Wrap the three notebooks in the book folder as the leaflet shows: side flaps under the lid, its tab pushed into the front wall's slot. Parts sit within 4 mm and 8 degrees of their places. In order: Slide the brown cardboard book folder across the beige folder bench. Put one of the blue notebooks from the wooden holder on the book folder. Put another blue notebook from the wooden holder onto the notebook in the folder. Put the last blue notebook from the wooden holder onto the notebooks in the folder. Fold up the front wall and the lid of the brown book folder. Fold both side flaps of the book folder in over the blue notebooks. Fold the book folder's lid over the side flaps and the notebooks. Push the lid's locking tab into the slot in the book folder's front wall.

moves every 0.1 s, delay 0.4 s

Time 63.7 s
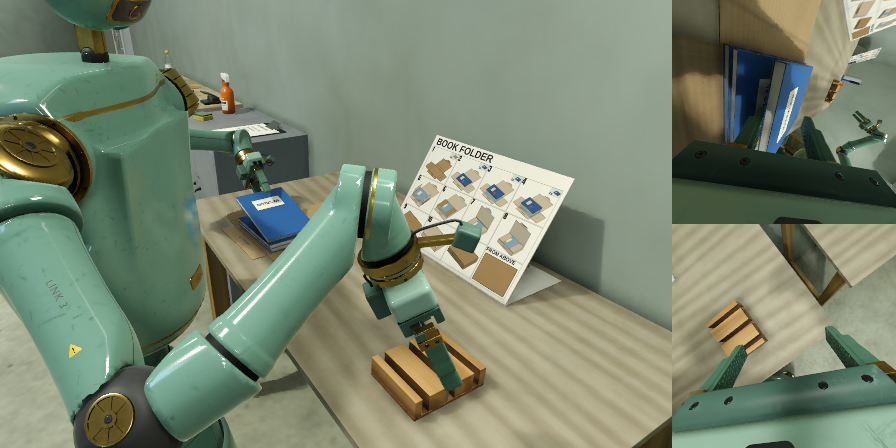C525 R531597361542591504511500401110e457582321 L450627562546557432532418453050e374576551

L492503511
L490501514
L493500510
hold
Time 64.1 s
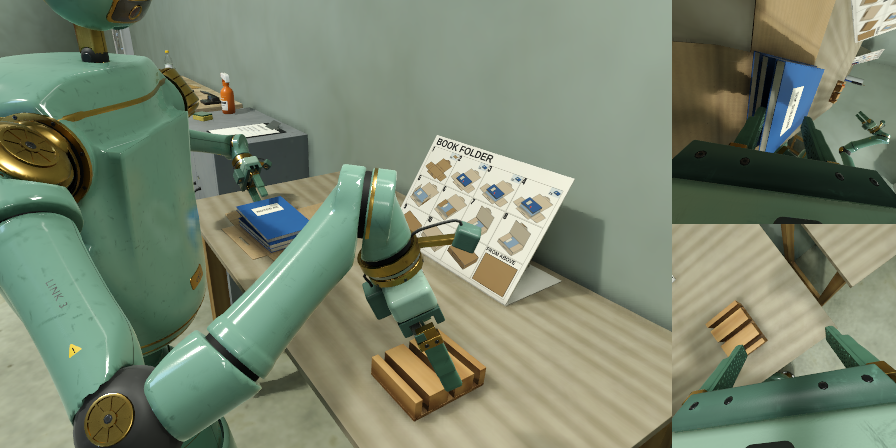C525 R531598361542591504511500401110e457582321 L446633568546557432532418453050e377576553

hold
hold
hold
L502499495
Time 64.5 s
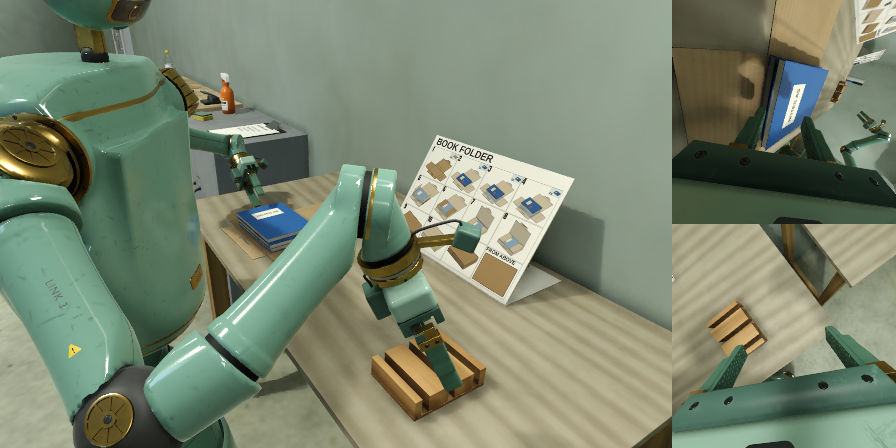C525 R531597361542591504511500401110e457582321 L442633573546557432532418453050e379575555

L503499491
L504499489
L504499489
L504499489
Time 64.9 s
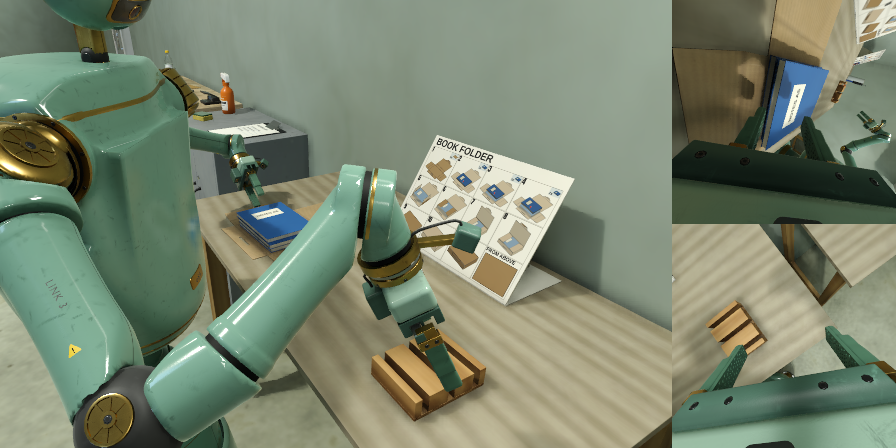C525 R531598361542591504511500401110e457582321 L443633573546557432532418453050e379574555

L504500490
L502499493
hold
hold
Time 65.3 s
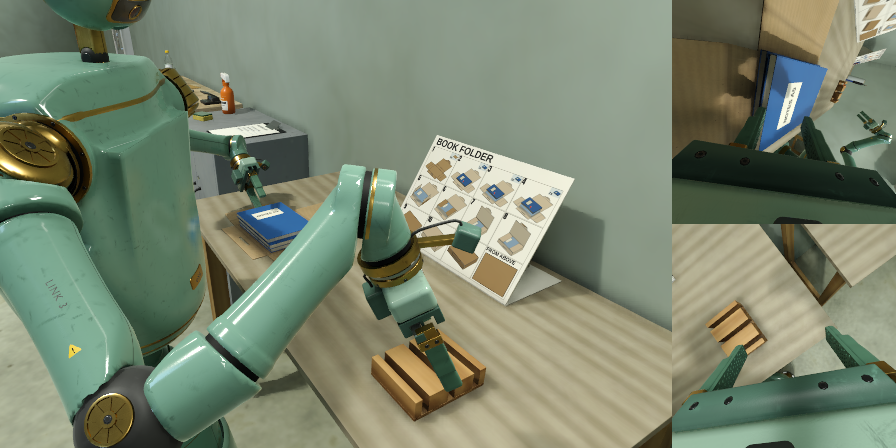C525 R531598361542591504511500401110e457582321 L444633569546558432532418453050e377576553

L500500500
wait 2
L503488502502500501500
L508477503505500503500e496492502
L520473498508501505500e501500501
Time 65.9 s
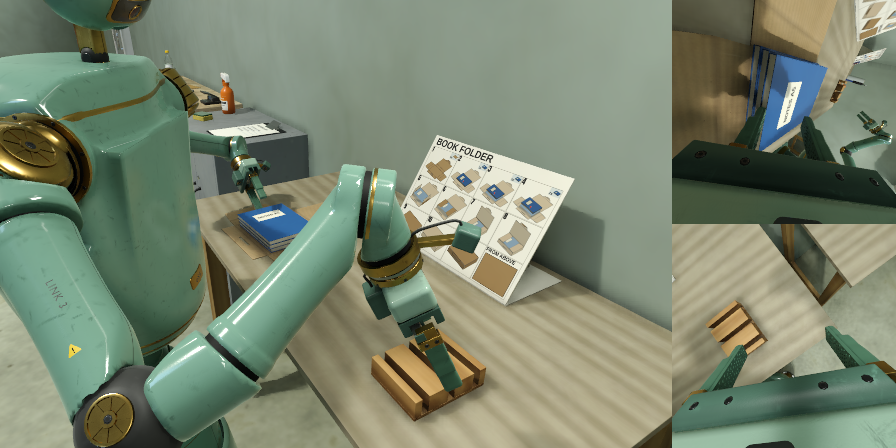C525 R531598361542591504511500401110e457582321 L445633566546557432533418453050e375576551

L532476492509501506540e508504503
L541486487510500506540
L545495483509500506540
L545500481509500506525
